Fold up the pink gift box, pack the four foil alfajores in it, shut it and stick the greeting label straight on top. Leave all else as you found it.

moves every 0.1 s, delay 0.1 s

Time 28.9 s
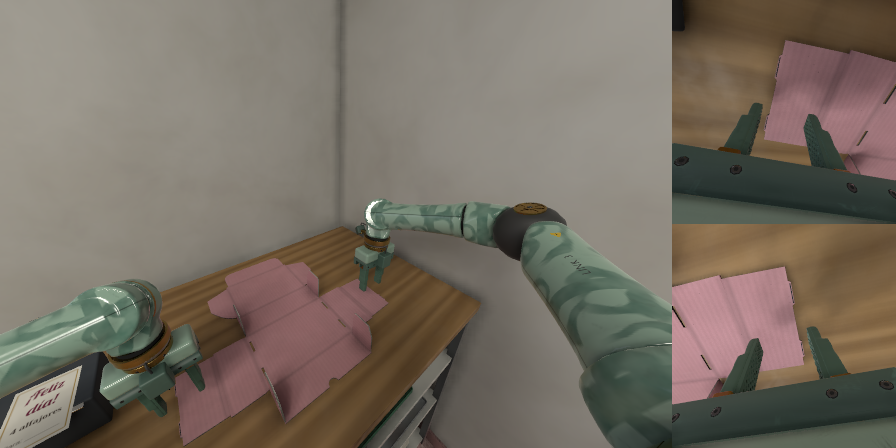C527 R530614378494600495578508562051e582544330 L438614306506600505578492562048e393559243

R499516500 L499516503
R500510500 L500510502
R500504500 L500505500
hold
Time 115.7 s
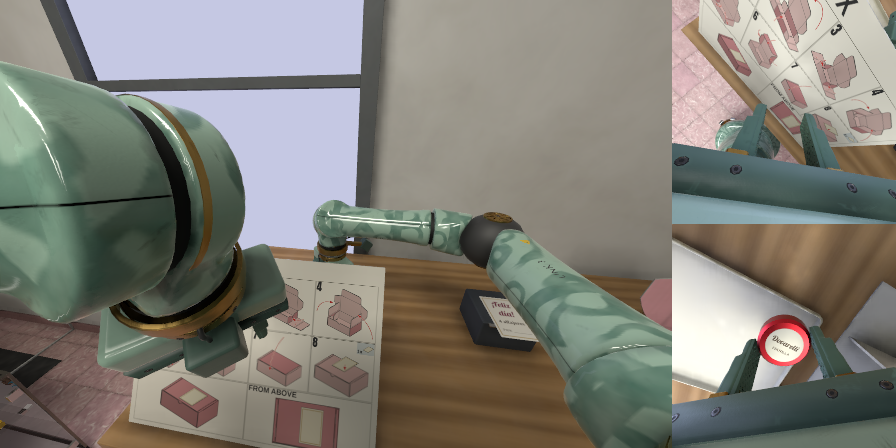C527 R503607359500600500552500414057e571549332 L479558294489591540587489549040e415514254

hold
hold
R499500499
hold
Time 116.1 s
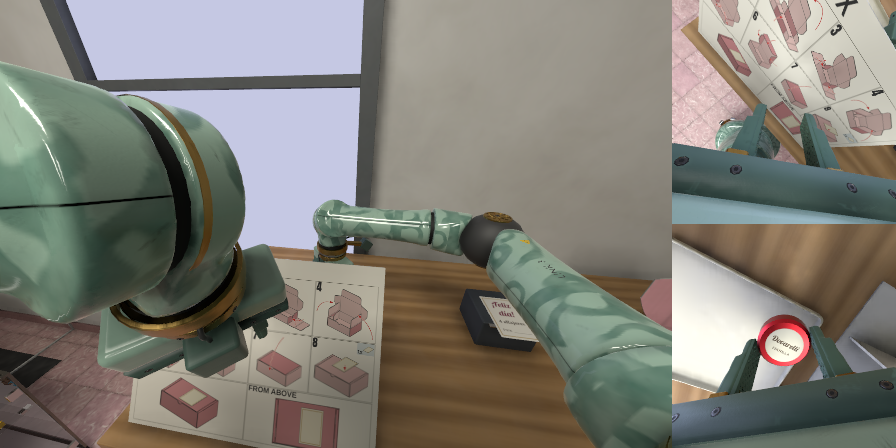C527 R503606359500600500552500414057e571549332 L479558294489591540587489549040e415514254

R500499499
hold
hold
hold
R511497498500498500500
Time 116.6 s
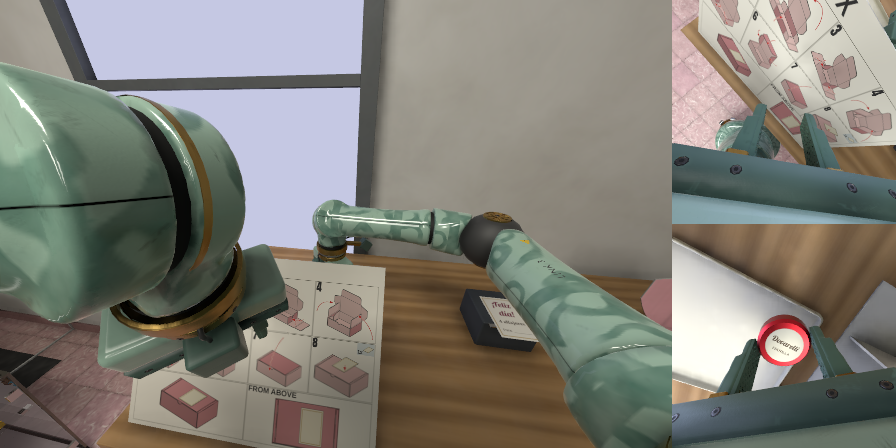C527 R503606358500600500552500414057e571549332 L479558294489591540587489549040e415514254

R523493497500496500500
R538489497500493501500
R547486496500490501500
R552485495500489501500
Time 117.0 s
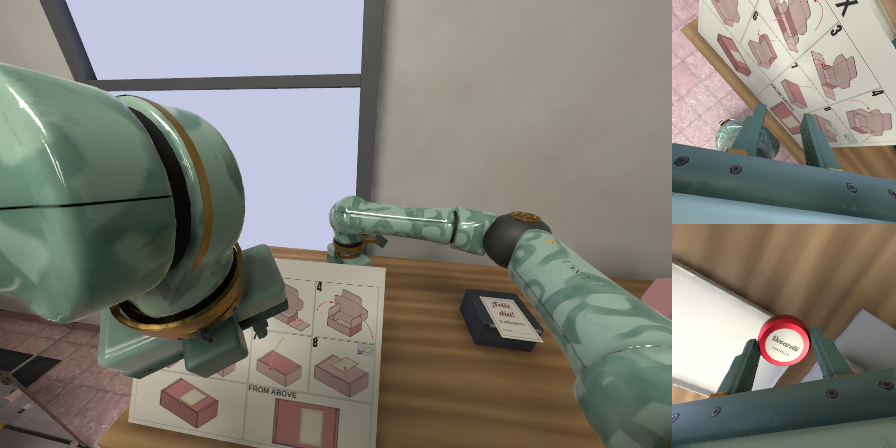C527 R515603358499600500558501419057e580548330 L479558294489591540587489549040e415514254

R553485495500490500500
R553485496500490500500
R552485496500489500500
R553485495499489500500
